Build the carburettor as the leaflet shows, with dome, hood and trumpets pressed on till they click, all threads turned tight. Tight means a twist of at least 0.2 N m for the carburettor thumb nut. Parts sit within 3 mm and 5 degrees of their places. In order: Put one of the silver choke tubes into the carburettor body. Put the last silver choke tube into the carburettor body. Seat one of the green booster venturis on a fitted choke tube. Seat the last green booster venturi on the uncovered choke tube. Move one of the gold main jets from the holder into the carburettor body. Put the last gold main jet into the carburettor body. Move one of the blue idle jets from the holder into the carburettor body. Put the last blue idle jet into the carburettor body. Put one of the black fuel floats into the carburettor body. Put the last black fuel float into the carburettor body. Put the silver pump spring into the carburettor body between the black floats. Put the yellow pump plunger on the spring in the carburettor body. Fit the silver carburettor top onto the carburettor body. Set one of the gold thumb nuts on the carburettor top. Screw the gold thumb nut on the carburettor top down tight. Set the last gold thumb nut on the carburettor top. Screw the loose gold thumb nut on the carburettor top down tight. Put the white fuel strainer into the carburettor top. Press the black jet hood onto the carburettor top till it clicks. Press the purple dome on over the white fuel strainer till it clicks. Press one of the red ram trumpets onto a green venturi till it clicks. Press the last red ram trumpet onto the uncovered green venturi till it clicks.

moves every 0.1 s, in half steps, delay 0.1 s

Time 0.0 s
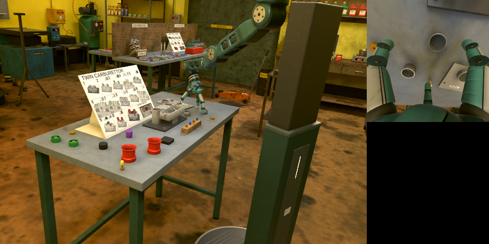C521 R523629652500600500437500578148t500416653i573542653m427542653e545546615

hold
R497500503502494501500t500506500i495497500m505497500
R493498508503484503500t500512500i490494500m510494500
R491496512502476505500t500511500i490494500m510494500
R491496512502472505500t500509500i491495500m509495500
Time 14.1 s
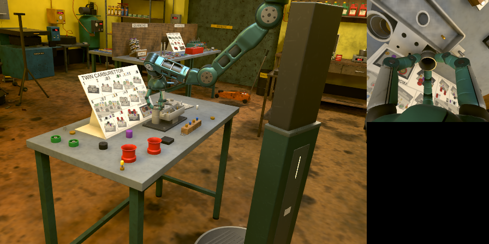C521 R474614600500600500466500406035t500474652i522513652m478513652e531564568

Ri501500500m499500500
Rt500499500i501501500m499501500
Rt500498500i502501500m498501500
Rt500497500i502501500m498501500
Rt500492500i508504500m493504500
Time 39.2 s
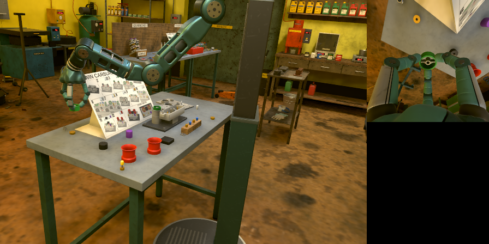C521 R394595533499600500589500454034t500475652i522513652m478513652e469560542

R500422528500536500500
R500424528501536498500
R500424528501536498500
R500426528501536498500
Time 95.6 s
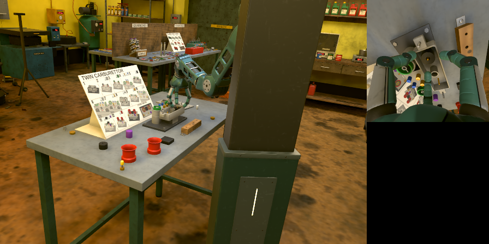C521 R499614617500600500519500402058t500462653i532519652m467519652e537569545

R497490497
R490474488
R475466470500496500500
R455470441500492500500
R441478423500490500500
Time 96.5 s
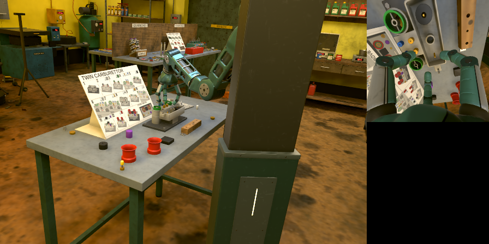C521 R482606595500600501529501404059t500462653i533519652m467519652e531572534

R433504414498488499500
R433516414500488500500
R433524414499488502500
R433530416499488502500
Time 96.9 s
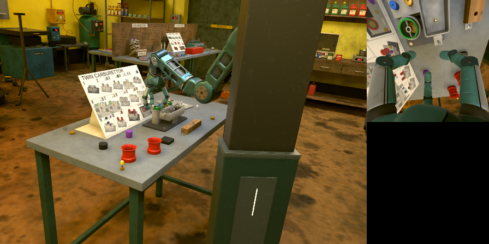C521 R469607579500600501536501407059t500462653i533519652m467519652e527572528

R433530416498488499500
R435530417500490500500
R433528416499490502500
R433530416499488502500
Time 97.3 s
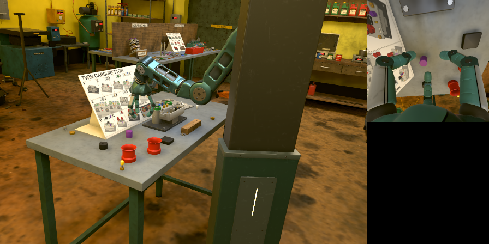C521 R455613561500600501544500410059t500462653i533519652m467519652e522571521

R435528415500488500500
R435530415500488500500
R435530417499488502500
R436532419499488502500
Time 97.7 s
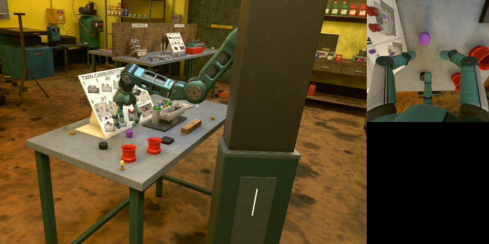C521 R441619543500600501551501414059t500462653i533519652m467519652e515568515

R438530420500490500500
R446526431500492500500
R460520447499492502500
R476512468
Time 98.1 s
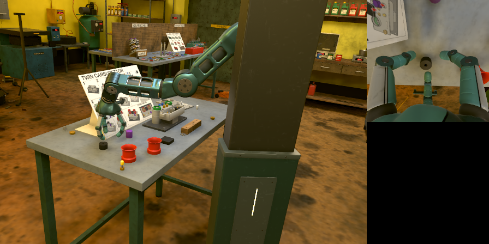C521 R427626526500600501558501418059t500462653i533519652m467519652e502559508

hold
R498500499
R501500503
hold
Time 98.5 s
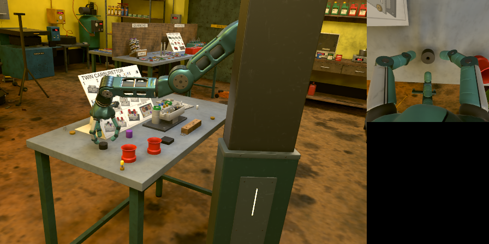C521 R425627523500600501559501419059t500462653i533519652m467519652e501558507

hold
R498512499498500499500t500503500i498499500m502499500
R499524497t500505500i496498500m504498500
R500528500t500505500
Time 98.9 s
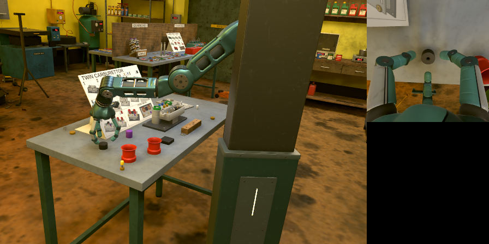C521 R425629523500600500559500419057t500464652i532518652m468518652e500556507

R500526500t500505500i496498500m504498500
R500516500t500505500i496498500m504498500
Rt500505500i496498500m504498500
Rt500505500i496498500m504498500
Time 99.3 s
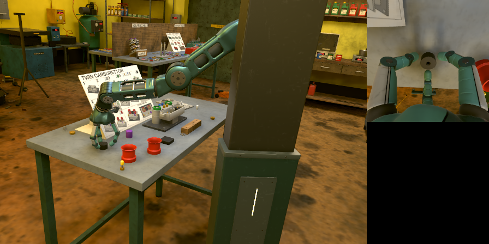C521 R425633523500600500559500419045t500470652i527516652m473516652e498555507

Rt500505500i496498500m504498500
Rt500505500i496498500m504498500
Rt500505500i496498500m504498500
Rt500505500i496498500m504498500
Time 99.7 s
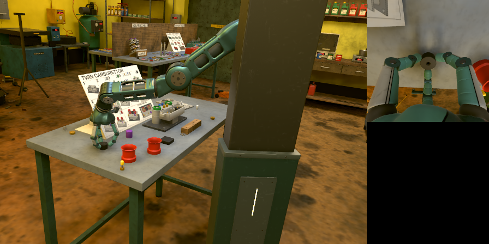C521 R425633523500600500559500419035t500476652i523513652m477513652e499555507

R502498501t500501500i499499500m501500500
R506482507t500504498i495497498m505497498
R513462517500502500500t500507497i491495496m509495496
R532452540500508500500t500509496i489494495m511494495
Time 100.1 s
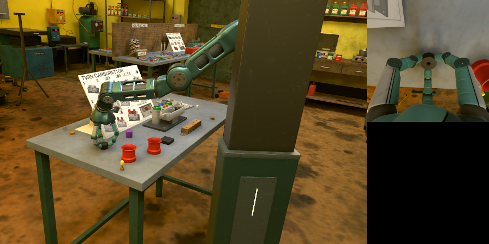C521 R426631524500600500559500419032t500478653i522513652m478513652e501558508

R555450560500512500500
R568450576500512500500
R569450579500512500500
R570456581501514498500
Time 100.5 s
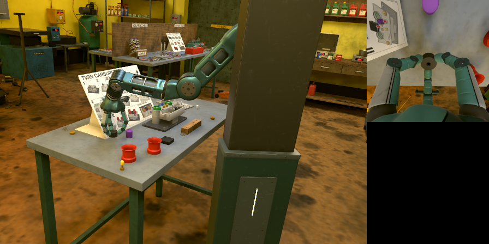C521 R437620536499600500552500415030t500479652i521512652m479512652e513567513

R570464581501514498500
R572468584501514498500
R572470584501514498500
R572470584500514500500
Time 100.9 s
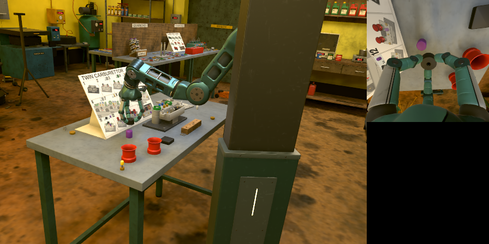C521 R450613551500600500545500411030t500479652i521512652m479512652e520571518

R574470584500514500500
R574470584501514498500
R572470584501514498500
R572472584501514498500
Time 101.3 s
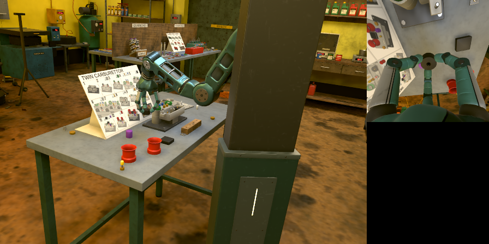C521 R466607569500600500535500406030t500479652i521512652m479512652e527573524

R572478584500514500500
R569498580500514500500
R564518575501512498500
R547532553501508498500
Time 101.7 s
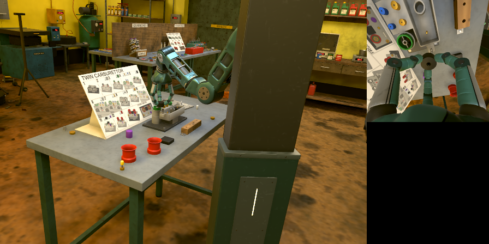C521 R480603586499600500526500403030t500479652i521512652m479512652e531573531

R527534531500506500500
R510524512
hold
hold
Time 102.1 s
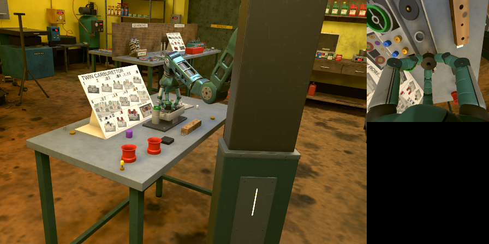C521 R487609594500600499521499402030t500479652i521512652m479512652e535574533

hold
R499506502
R499514502
R499518502
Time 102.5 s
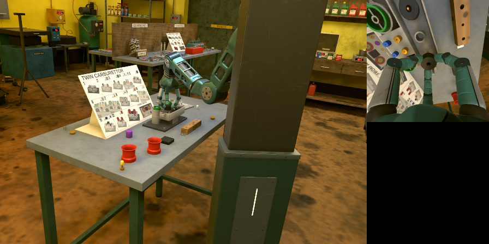C521 R487610594500600500521500402030t500479652i521512652m479512652e535574533

R500516500
R500514500
R502512501
hold
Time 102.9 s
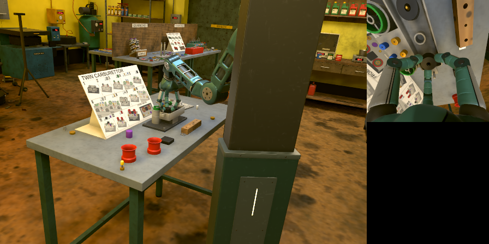C521 R487613594500600499521499402030t500479652i521512652m479512652e535574532

R500500500502500501500
hold
hold
R500500500t500506498i492496497m508496497
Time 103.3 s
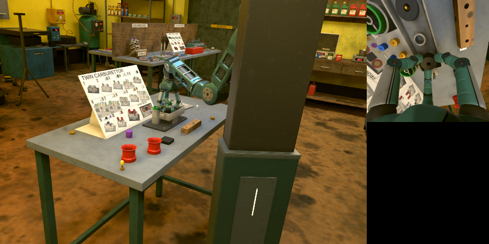C521 R487614594500600500521500402030t500479652i521512652m479512652e536574532

Rt500502499i497499499m503499499
Rt500499500i501500500m499500500
Rt500499500i501501500m499501500
R500498500t500498500i502501500m498501500
Rt500498500i502501500m498501500
Rt500496500i503502500m497502500
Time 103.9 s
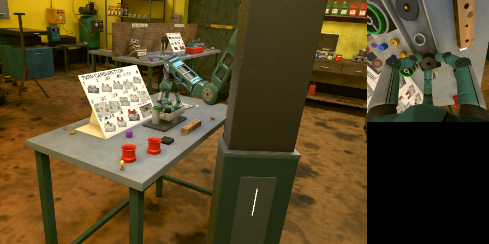C521 R487614594500600500521500402035t500476653i523513652m477513652e536574532

Rt500495500i502501500m498501500
hold
hold
R500498500t500499500
R499482497
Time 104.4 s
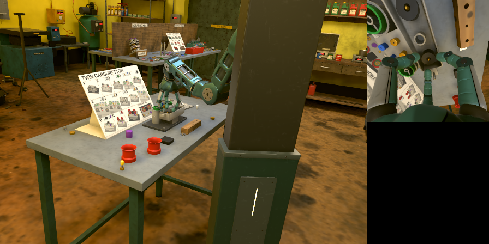C521 R487614594500600500521500402042t500471653i525515652m475515652e536574532

R497464490
R493458468500498500500
R486464439498496499500
R480480416498496499500
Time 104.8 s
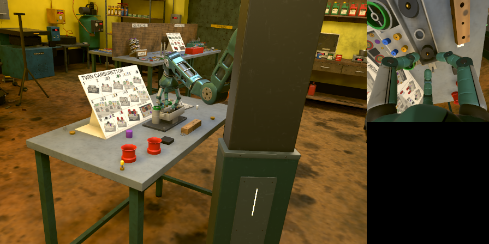C521 R486607590500600500522500402042t500471653i525515652m475515652e535575530

R476498404500496500500
R477522400501496498500
R479538405498494499500
R479544411
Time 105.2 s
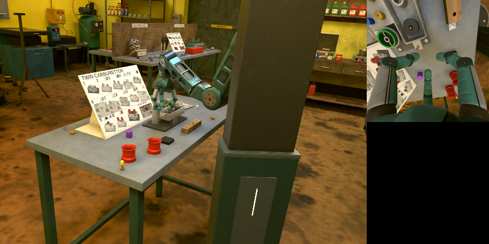C521 R482607573500600501524501403042t500471653i525515652m475515652e536577522

R481544418500496500500
R485536437500496500500
R490526456
R493512478
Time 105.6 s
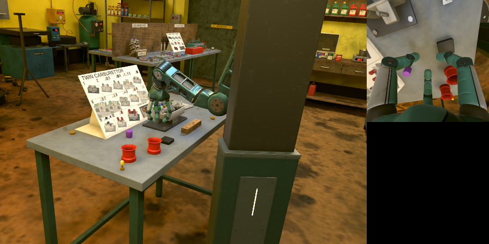C521 R478616555500600501528501404042t500471653i525515652m475515652e541579514

hold
hold
hold
hold
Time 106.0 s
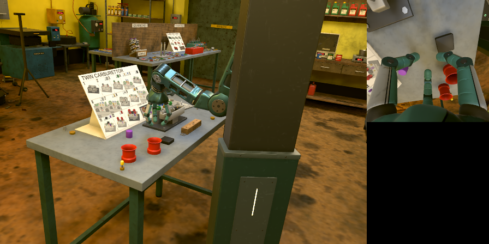C521 R477617553500600500528500404042t500471653i525515652m475515652e541579514

B498500497
B495500492
R501500498 B490500485
B486500480
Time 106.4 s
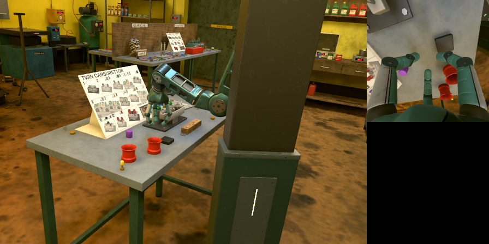C521 R478617554500600500527500404042t500471653i525515652m475515652e541579513

B482500475
B478500470
R502500501 B474501463
B471501457
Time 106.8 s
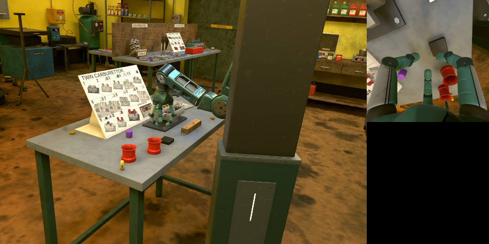C521 R483617553500600500519500402042t500471653i525515652m475515652e544579508

B468501452
B465501448
B461502441
B458502436
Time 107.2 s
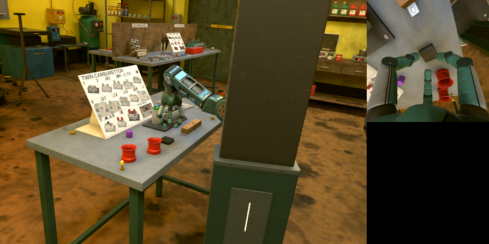C521 R495617549500600500504500400042t500471653i525515652m475515652e547579493

B455503432
B453503428
B451504424
R500500500 B449504422
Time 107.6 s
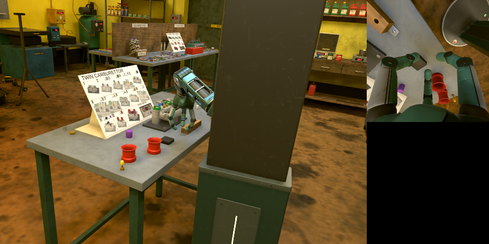C521 R507617543500600500486500401042t500471653i525515652m475515652e549579481

B447504420
B445504418
B445505415
B444505413
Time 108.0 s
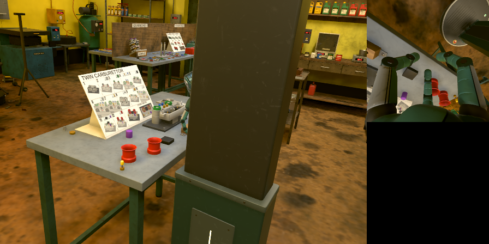C521 R521617533500600500463500407042t500471653i525515652m475515652e547579462

B443505413
B442505413
B442505412
B443505413
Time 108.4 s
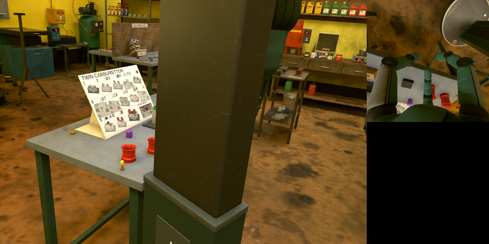C521 R533617517500600500440500420042t500471653i525515652m475515652e540579443

B443505413
B443505414
B445505417
B446505419
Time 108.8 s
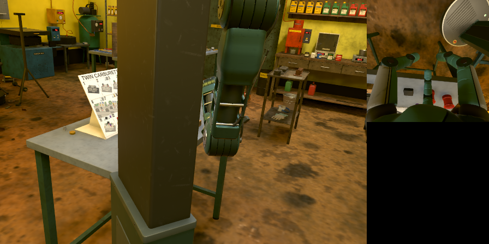C521 R540617500500600500422500438042t500471653i525515652m475515652e528579426

R499500502 B448505422
B450505426
B452504430
B455504435
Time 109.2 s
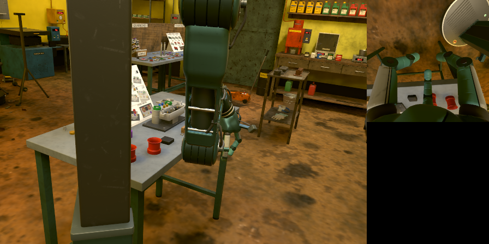C521 R543617482500600500409500458042t500471653i525515652m475515652e514579413

B457504438
B460503443
B463503450
R499500502 B466502455
